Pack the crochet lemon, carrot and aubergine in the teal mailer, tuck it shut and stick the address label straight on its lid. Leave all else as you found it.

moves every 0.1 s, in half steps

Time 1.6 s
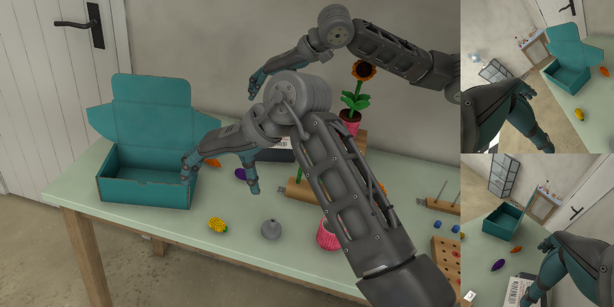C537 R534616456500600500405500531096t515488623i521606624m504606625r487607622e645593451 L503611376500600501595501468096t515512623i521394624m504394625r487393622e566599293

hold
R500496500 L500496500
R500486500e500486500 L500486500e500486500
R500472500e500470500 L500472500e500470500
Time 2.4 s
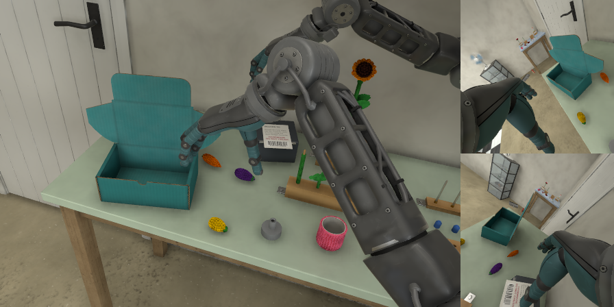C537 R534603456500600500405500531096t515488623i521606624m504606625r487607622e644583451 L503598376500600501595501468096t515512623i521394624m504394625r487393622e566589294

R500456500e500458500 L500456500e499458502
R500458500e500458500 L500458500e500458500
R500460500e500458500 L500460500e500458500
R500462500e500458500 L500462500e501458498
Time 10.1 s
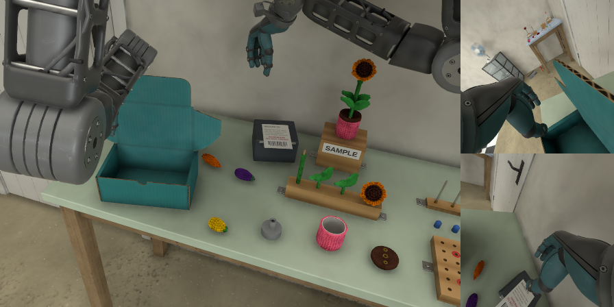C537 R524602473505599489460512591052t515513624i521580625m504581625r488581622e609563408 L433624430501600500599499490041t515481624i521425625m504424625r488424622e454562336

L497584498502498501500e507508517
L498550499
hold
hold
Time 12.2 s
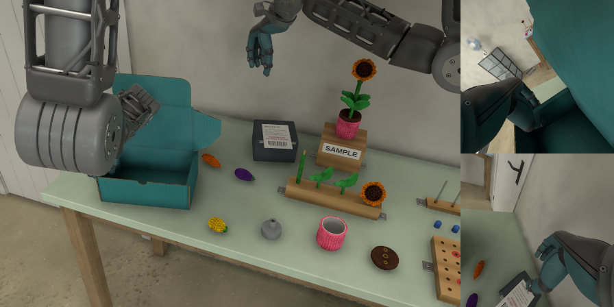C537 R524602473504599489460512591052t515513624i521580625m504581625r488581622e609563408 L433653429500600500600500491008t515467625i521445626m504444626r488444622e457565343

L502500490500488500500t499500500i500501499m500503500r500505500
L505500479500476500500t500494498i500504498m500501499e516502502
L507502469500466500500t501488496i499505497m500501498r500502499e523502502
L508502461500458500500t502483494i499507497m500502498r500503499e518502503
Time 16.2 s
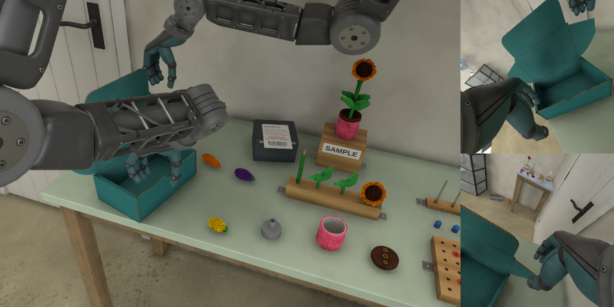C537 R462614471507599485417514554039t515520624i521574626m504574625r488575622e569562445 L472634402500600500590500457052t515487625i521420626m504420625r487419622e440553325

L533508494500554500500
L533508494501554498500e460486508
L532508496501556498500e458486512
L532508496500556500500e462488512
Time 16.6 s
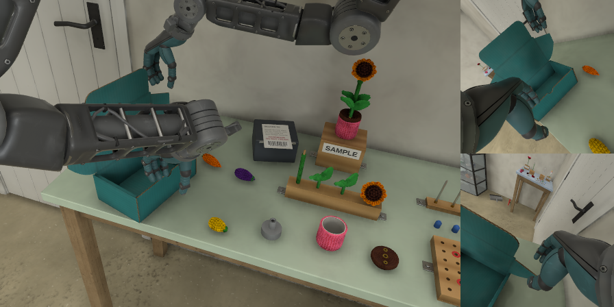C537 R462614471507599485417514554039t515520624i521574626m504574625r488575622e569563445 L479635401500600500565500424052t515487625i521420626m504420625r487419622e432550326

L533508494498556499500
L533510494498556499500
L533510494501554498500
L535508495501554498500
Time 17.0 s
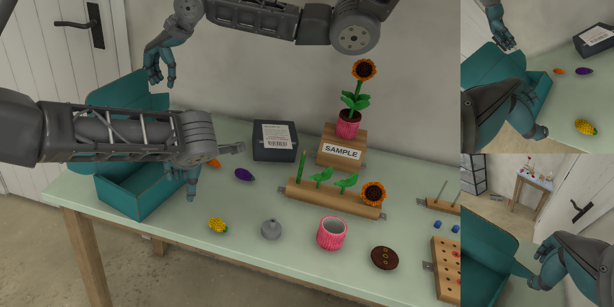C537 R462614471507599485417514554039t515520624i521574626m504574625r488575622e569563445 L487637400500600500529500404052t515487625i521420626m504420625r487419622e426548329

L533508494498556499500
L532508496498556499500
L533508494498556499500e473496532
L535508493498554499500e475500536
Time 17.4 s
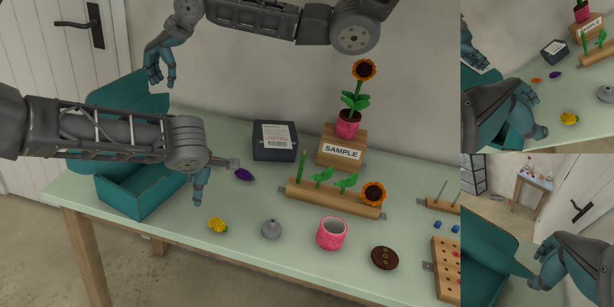C537 R462614471507599485417514554039t515520624i521574626m504574625r488575622e569563445 L494639398500600500487500401052t515487625i521420626m504420625r487419622e420546334

L532510496500554500500e479502537
L533514494498554499500
L532530496498550499500
L526542498500542497500
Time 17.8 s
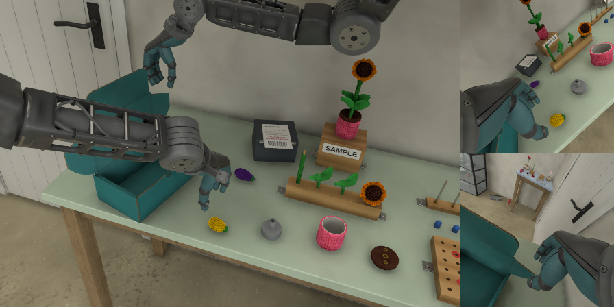C537 R462614471507599485417514554039t515520624i521574626m504574625r488575622e569563445 L501643397499600500450500414052t515487625i521420626m504420625r487419622e417548342

L516530499500526497500
hold
hold
hold
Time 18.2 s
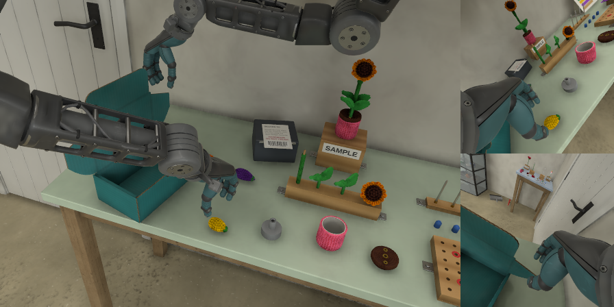C537 R462614471507599485417514554039t515520624i521574626m504574625r488575622e569563445 L503647397500600500440500420052t515487625i521420626m504420625r487419622e417549346

L501526498500496500500t500499500r500503499
L503550500500494500500t501495500i500503500m500501500
L504558501500494500500t500497500m500503500
L502554501500494500500t500495500m500502500
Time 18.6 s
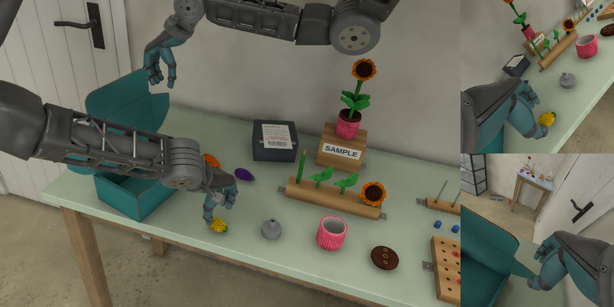C537 R462614471507599485417514554039t515520624i521574626m504574625r488575622e569563445 L504655397500600500443500418047t515484625i521422626m504421625r487422621e422553345

L500546500t500499500m500502500e528518502
L500540500500498500500i500501500e524516504
L499534502t500501500e522514503
L500530500e519512501
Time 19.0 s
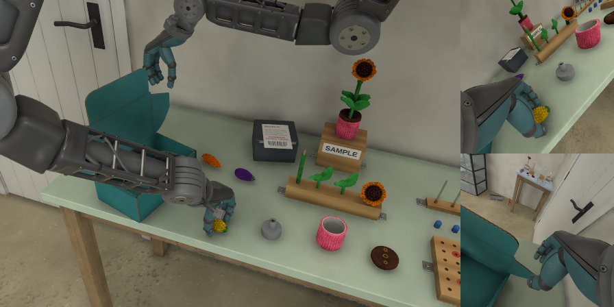C537 R462614471507599485417514554039t515520624i521574626m504574625r488575622e569563445 L504664397500600500444500417044t515482625i521423625m504423625r487422621e428556345

L498518499e512508501
L498518496e509506501
L496518495i500497501
hold
L496516495t501494500i500504501m500505501r500506500
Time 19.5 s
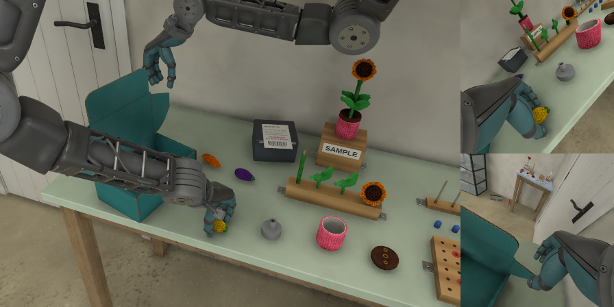C537 R462614471507599485417514554039t515520624i521574626m504574625r488575622e569562445 L504664397501600500444501417044t514484624i520425625m504424625r487422621e428556346

L496508495t501488500i501511500m500511500r500512500
L496500495i501512500m500512500r500512500
L495498494t500488500i500512500m500511500r500511500
L498498496t500496500i500506500m500505500r500504500
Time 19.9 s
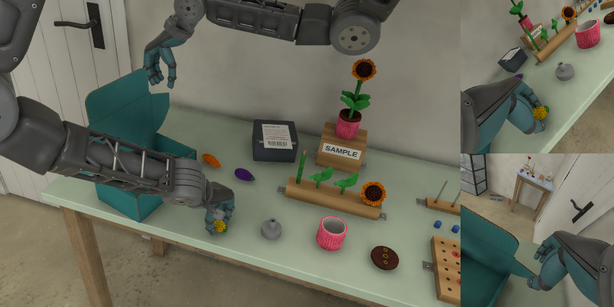C537 R462614471507599485417514554039t515520624i521574626m504574625r488575622e569563445 L504664397501600500444500417022t515473625i521436626m504435625r487435621e428556345

Lt500496500i500503500m500504500r500504500
Lt500499499i500502499m500501499r500504500
Lt500495498i500505498m500502499r500507500
L500496500t500490497i499507498m500503499r500506500
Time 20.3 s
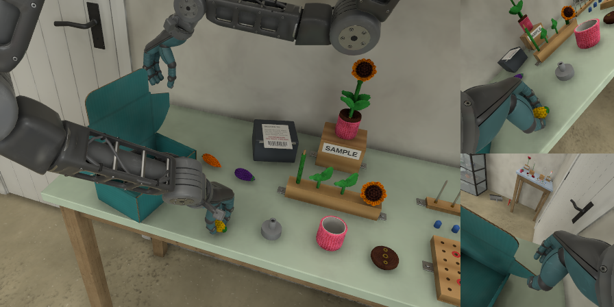C537 R462614471507599485417514554039t515520624i521574626m504574625r488575622e569563446 L504664397500600500444500417017t515471624i521439625m504438625r487441621e428556345

L500482500t501488497i499507498m501504499
L500464500
L500440500i500504499
L500422500
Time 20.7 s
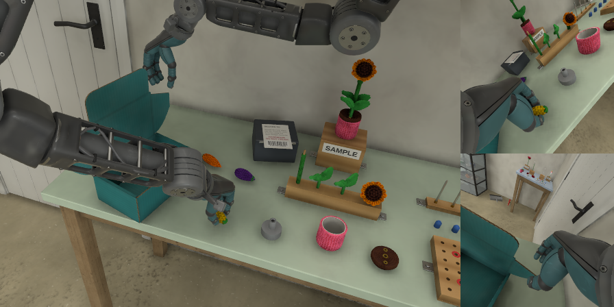C537 R462614471507599485417514554039t515520624i521574626m504574625r488575622e569563445 L504656397500600500444500417007t516463623i520443624m505441624r487444621e424553345

L500412500i500504499r500501500e457468499
L500416500m500502500e461472500
L499448502t500497499e478482499
L501482498t500498500i500503500e493494500
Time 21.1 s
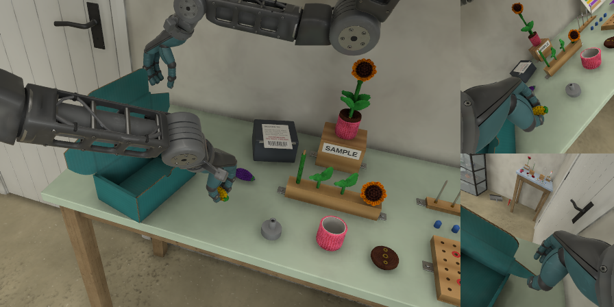C537 R462614471507599485417514554039t515520624i521574626m504574625r488575622e569563445 L504641397500600500444500417006t516463623i521443624m505441625r487445621e416548344

Lt500499500i500502500r500501500
Lt500499500
Lt500499500r500502500
Lt500500501i500501500
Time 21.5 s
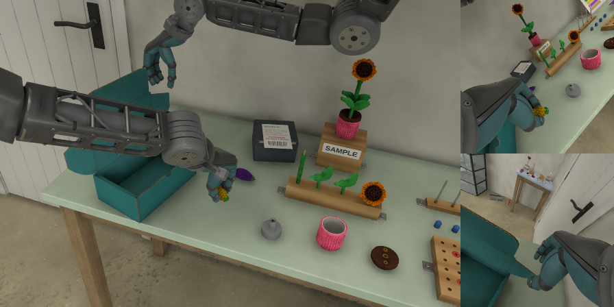C537 R462614471507599485417514554039t515520624i521574626m504574625r488575622e569563446 L504640397500600500444500417008t515465623i521443625m505441625r487446621e416548344

hold
L500502503t500499500
Lr500501500
hold
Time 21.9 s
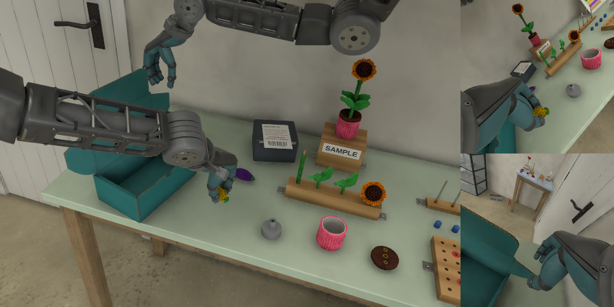C537 R462614471507599485417514554039t515520624i521574626m504574625r488575622e569563446 L504640397500600500444500417010t515467625i521443625m505442625r487447621e416548344

hold
L468496531500494500500
L438494564500490500500
L422492582500490500500
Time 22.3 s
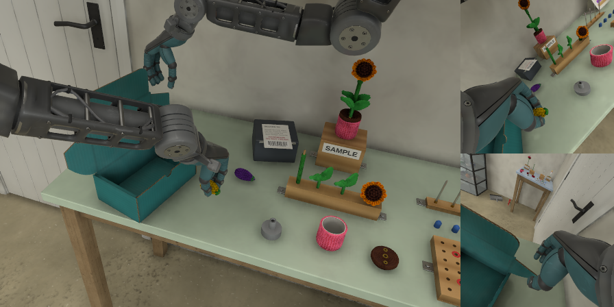C537 R462614471507599485417514554039t515520624i521574626m504574625r488575622e569563445 L497639404500600500447500415010t515467624i521443625m505442625r487448621e413546346

L426490580500490500500
L428490579500488500500e469478537
L425492579500488500500t500499500
L424492581502488501500
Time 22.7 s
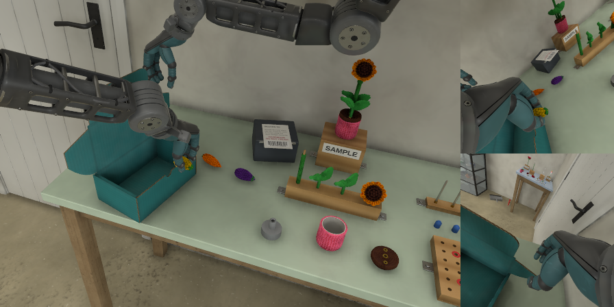C537 R462614471507599485417514554039t515520624i521574626m504574625r488575622e569563445 L481638421500600500454500411010t515467624i521443625m505442625r487448621e407541354

L429496577500490500500
R500500500 L436512570500490500500
L443534560500492500500
L466560535500494500500
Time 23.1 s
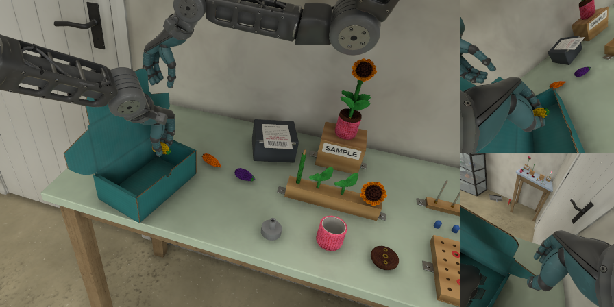C537 R462614471507599485417514554039t515520624i521574626m504574625r488575622e569563446 L467641436500600500461500408011t515468625i521443625m505442625r487448621e404540361

L488576514
L500576500
L500568500e534532511
L497556500
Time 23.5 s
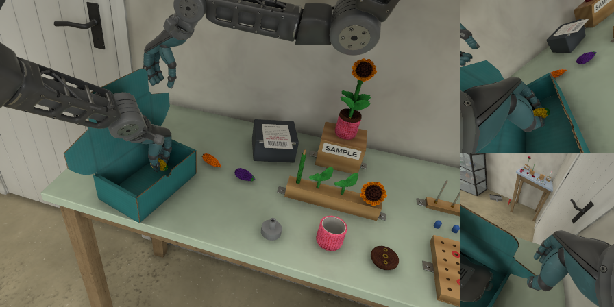C537 R462614471507599485417514554039t515520624i521574626m504574625r488575622e569562446 L466656438500600500462500408011t515468625i521443625m505442625r487448621e412548364

L500546500
L501526498
hold
hold
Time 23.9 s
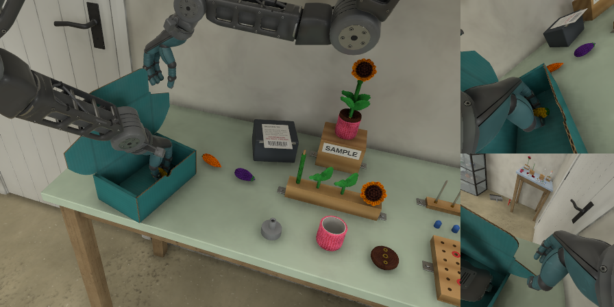C537 R462614471507599485417514554039t515520624i521574626m504574625r488575622e569562446 L466662438500600500462500408011t515468625i521443625m505442625r487448621e415551364

hold
hold
hold
Lt500500499i500499500m499499500r500498501
Lt500507500i500490501m499490501r500489501
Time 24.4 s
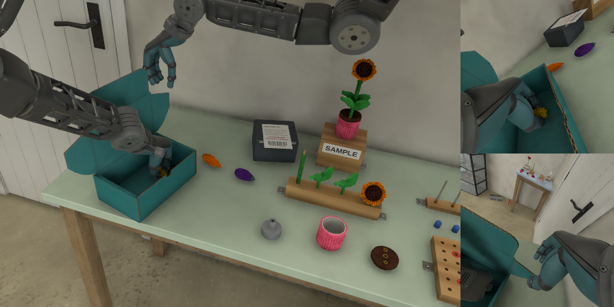C537 R462614471507599485417514554039t515520624i521574626m504574625r488575622e569562446 L466662438500600500462500408011t515469625i521443625m504442625r487448622e415551364

Lt500515500i500481501m500484501r500478501
Lt500517500i500480500m500484500r500475500
Li500486499m500487500r501483499
Lr501490499
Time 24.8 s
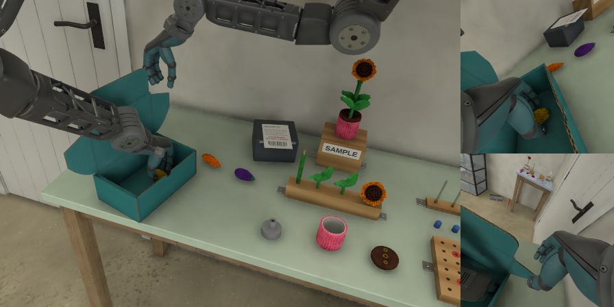C537 R462614471507599485417514554039t515520624i521574626m504574625r488575622e569562446 L466662438500600500462500408047t515485625i521422626m504424625r487423622e415551364

Lt500502500m500496500
Lr500498500
hold
hold
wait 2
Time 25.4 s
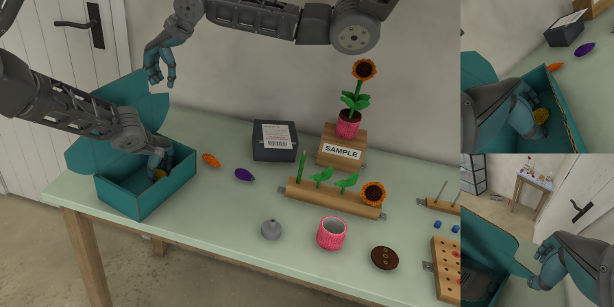C537 R462614471507599485417514554039t515520624i521574626m504574625r488575622e569562446 L466662438500600500462500408052t515487625i521420625m504420626r488419622e415551364

L500494500
L500486500
L500470500
L500446500
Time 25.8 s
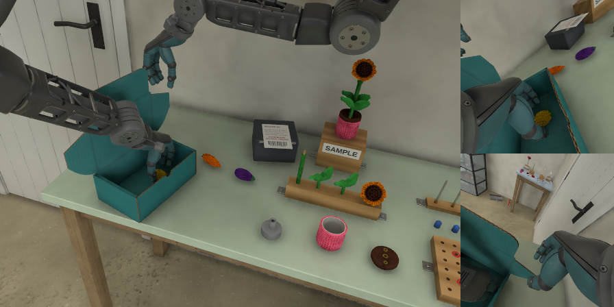C537 R462614471507599485417514554039t515520624i521574626m504574625r488575622e569562446 L466657438500600500462500408052t515487625i521420625m504420626r488419622e413549364

L500426500
L500412500
L519420511500504500500
L548444526500508500500e489490534
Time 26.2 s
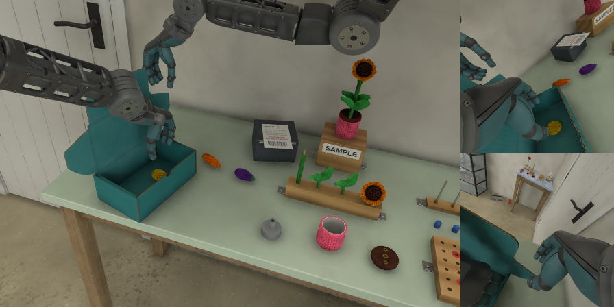C537 R462614471506599485417514554039t515520624i521574626m504574625r488575622e569562446 L468641439500600500460500408052t515487625i521420625m504420625r488419622e405541363

L574470540500512500500
L585490550500514500500
L589504551498516499500
L591508552498516499500
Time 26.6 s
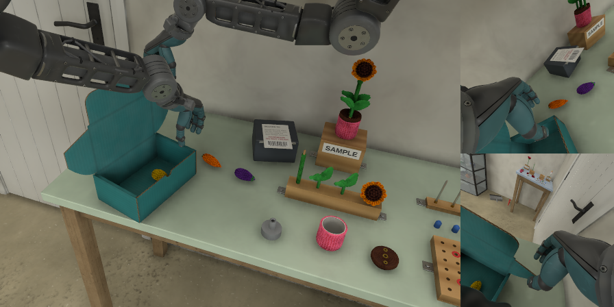C537 R462614471507599485417514554039t515520624i521574626m504574625r488575622e569563446 L486639449500600500451500413052t515487625i521420625m504420625r488419622e410546375

L581518548500514500500
L564536538500512500500e551526556
L541538522e540518538
hold
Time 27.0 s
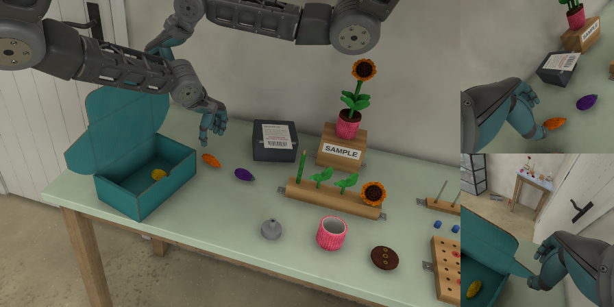C537 R462614471507599485417514554039t515520624i521574626m504574625r488575622e569563446 L498645456500600499445499417052t515487625i521420625m504420625r488419622e421552387

L502504501
hold
hold
L502524497500494500500
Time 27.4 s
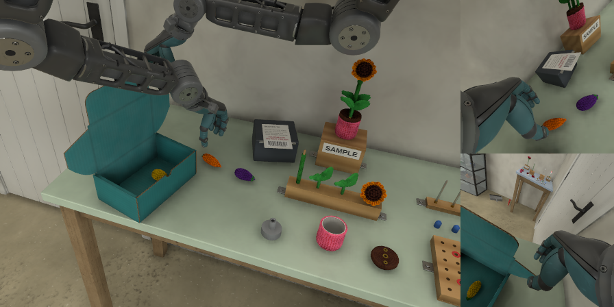C537 R462614471507599485417514554039t515520624i521574626m504574625r488575622e569563446 L498645457500600500445500416052t515487625i521420625m504420625r488419622e421552388

L503548492500488500500
L505556489500488500500
L502552494502490501500
L500544497502492501500
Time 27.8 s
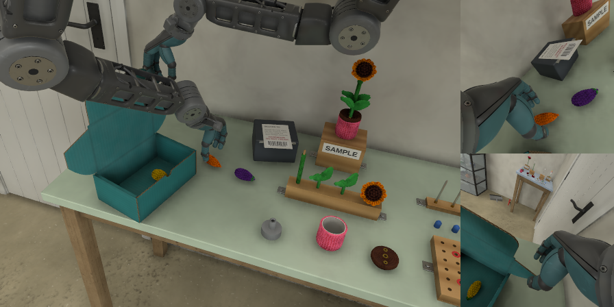C537 R462614471507599485417514554039t515520624i521574626m504574625r488575622e569563446 L499657455500600500452499412052t515487625i521420625m504420625r488419622e429558384

L502538497
L500534500
L500530500
L498518499
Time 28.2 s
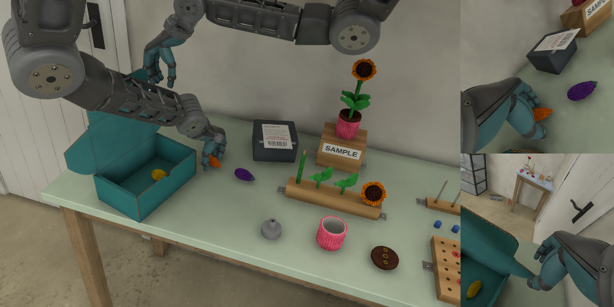C537 R462614471507599485417514554039t515520624i521574626m504574625r488575622e569563446 L499664455500600500453500412052t515487625i521420625m504420625r488419622e434560383

hold
hold
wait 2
Lt500493500i500506500m500506500r500506500
Lt500487500i500512500m500512500r500512500
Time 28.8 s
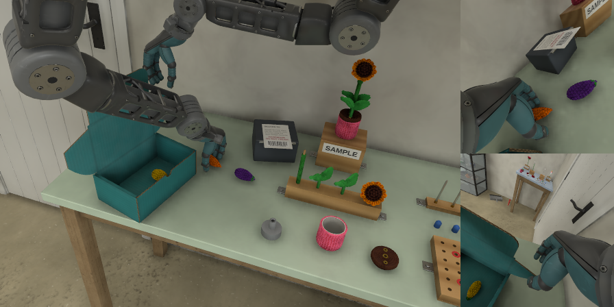C537 R462614471507599485417514554039t515520624i521574626m504574625r488575622e569563446 L499664455500600500453500412050t515486625i521421625m504421625r488420622e435561383

Li500512500m500512500r500512500
Lt500488500i500512500m500513500r500512500
Lt500498500i500501500m500501500r500507500
Lt501495498i500503499m500502499r500507500
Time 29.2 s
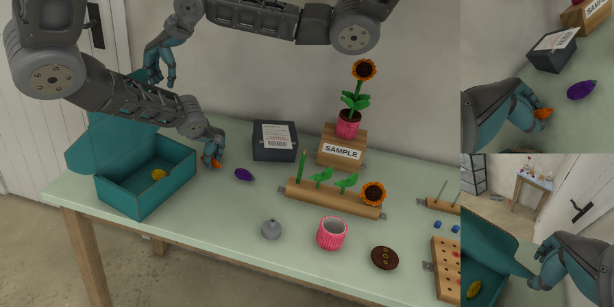C537 R462614471507599485417514554039t515520624i521574626m504574625r488575622e569563446 L499664455500600500453500412022t515472625i521435626m504435626r488435622e435561383

Lt500496500i500505500m500504500
Lt500496500i500505500
Li500504500
Lt500497499m500502499r500505500
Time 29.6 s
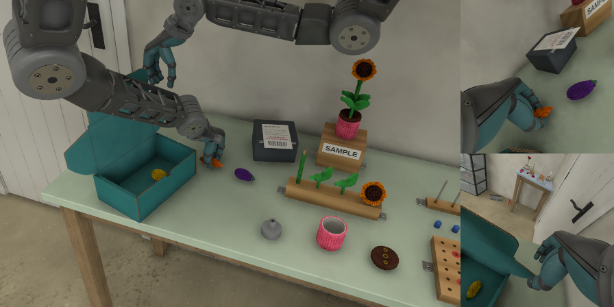C537 R462614471507599485417514554039t515520624i521574626m504574625r488575622e569563446 L499664455500600500453500412016t515470625i521438625m504438626r488439622e435561383

Lt500493498i500505499m500503499r500506500
Lt501489497i500507498m500504498
L500496500t501489497
L500482500
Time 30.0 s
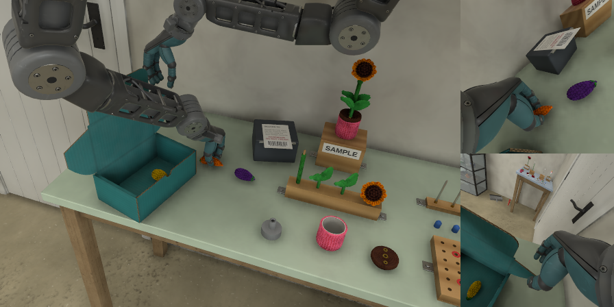C537 R462614471507599485417514554039t515520624i521574626m504574625r488575622e569563446 L499663455500600500453500412006t516462623i521442624m504441624r488444622e435561383

L500462500t500496499
L502438501t500498500i500502500m500501500e460480501
L499422502t500499500r500501500
L499414502t499500500i500501500
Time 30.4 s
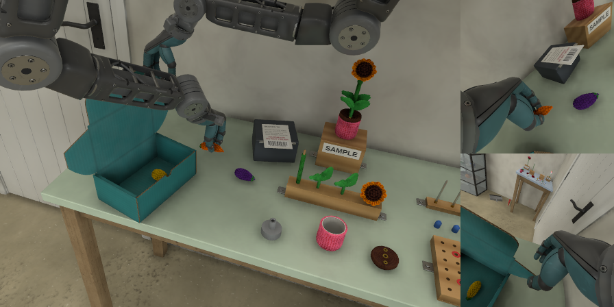C537 R462614471507599485417514554039t515520624i521574626m504574625r488575622e569563446 L499649455499600500453500412007t516463623i521442625m504441625r488445622e427557383

L501418498r500502500
L503448500t499500500m500501500
L502480501i500501500
L500498500t500501500
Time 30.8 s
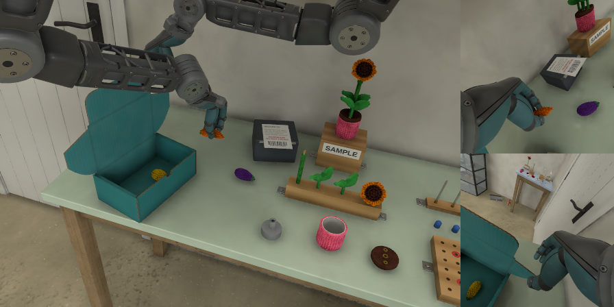C537 R462614471507599485417514554039t515520624i521574626m504574625r488575622e569563446 L499640455500600500453500412009t515465624i521442625m504441625r488446622e422554382

hold
hold
hold
L463496476500498500500i499500500
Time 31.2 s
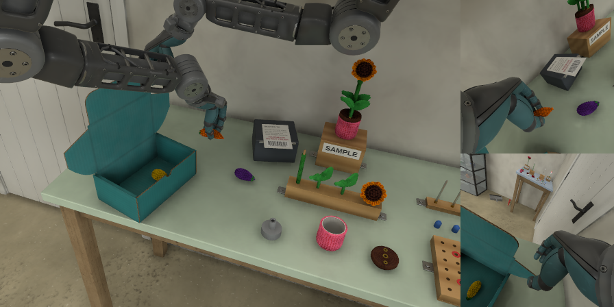C537 R462614471507599485417514554039t515520624i521574626m504574625r488575622e569563446 L498640454500600500453500412010t515467624i521442625m504441625r488446622e422554382

L424492451500494500500t500499500e444468448
L401492435500494500500
L406490439500494500500
L409490441500494500500i501500500
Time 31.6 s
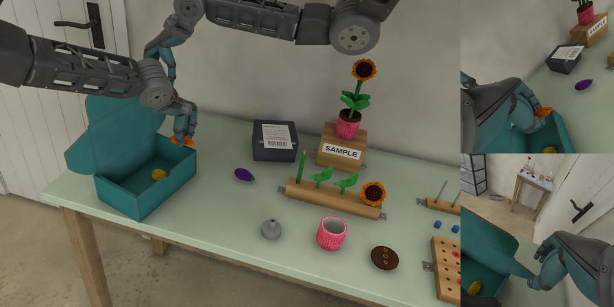C537 R462614471507599485417514554039t515520624i521574626m504574625r488575622e569563446 L479638441500600500458500409011t515467624i520441625m504441625r488446622e409546369

L409494441500494500500
L414510445500494500500
L427530454500494500500
L456558472
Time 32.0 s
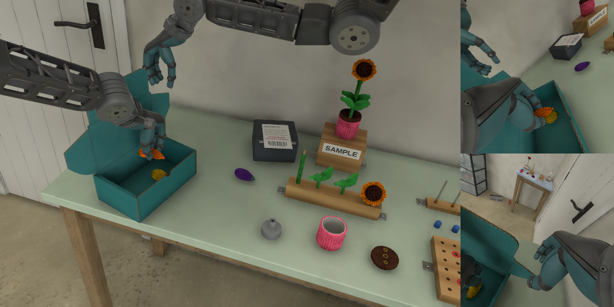C537 R462614471507599485417514554039t515520624i521574626m504574625r488575622e569563446 L462642431500600500461500408011t515467624i521441626m504441625r488446622e403537356

L481576489
L498578499
L500570500
L500558497
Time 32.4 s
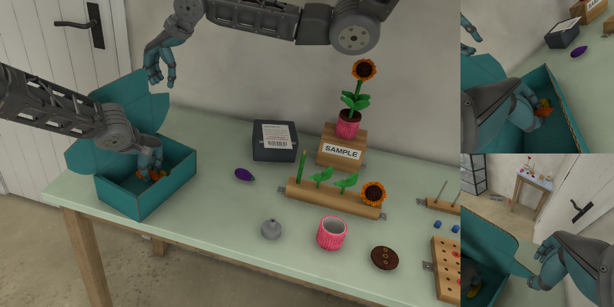C537 R462614471507599485417514554039t515520624i521574626m504574625r488575622e569563446 L461658430500600500461500408011t515467624i521441626m504441625r488446622e409545357

L500546500
L500526500
hold
hold
